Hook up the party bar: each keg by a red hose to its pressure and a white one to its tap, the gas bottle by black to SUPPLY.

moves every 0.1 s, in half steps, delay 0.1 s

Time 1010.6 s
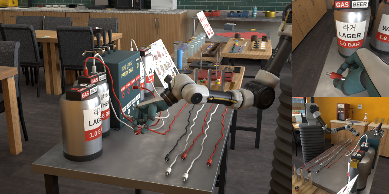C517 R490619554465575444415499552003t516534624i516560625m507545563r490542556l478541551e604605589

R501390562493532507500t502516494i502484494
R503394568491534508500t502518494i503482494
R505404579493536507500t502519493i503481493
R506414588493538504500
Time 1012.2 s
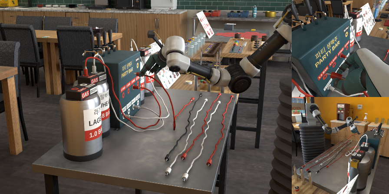C517 R493599640438578514515494599002t516535624i516560625m507545563r490542556l478541551e591597623

R499582570499524481500
R495574561497520485500
R494554548496514491500
R494532531497508495500
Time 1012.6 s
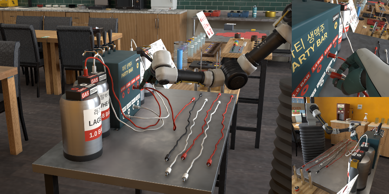C517 R493617656452585523531492595002t517535624i516560625m507545563r490542556l478541551e587593623

R497512514
Rt501516495i503484494
Rt500510497i501490497r499501499l500501499
Rt500508497i501492497
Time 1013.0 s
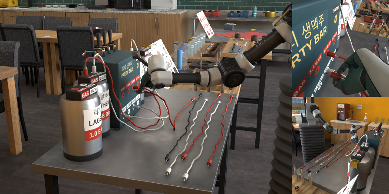C517 R492621659454586523533492594003t517535624i516560625m507545563r490543556l478541551e586592623

hold
hold
R491498504502490506500t500509498
R480500509503484512500
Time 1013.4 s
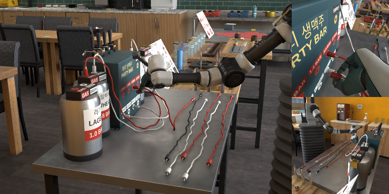C517 R491621659452585522530492595003t517534624i516560625m507545563r489543556l478542550e586592624

R480500509504488509500
R483496507
R488494503
R491494501
